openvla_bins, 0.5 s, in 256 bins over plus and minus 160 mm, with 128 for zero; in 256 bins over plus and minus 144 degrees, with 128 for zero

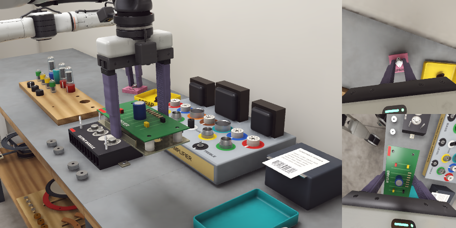R -57 18 742, 3 93 36, 82 -23 52, 92. L -137 -118 1514, 8 89 45, 88 15 -46, 26. Camera 1288, -3 -93 -36

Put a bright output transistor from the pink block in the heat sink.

128 128 128 128 128 128 163 128 128 128 128 128 128 1
